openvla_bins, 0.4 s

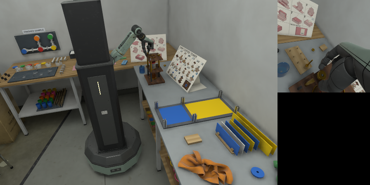R 79 -372 1711, 7 84 54, 76 -40 52, 15, tips 10 32 148, 31 78 151, 8 54 84, -14 51 75. Base. Camera 885, -7 -84 -54

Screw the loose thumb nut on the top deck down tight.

128 128 128 128 128 128 0 132 137 127 126 118 127 128 128 128 128 128 128 128 128 128
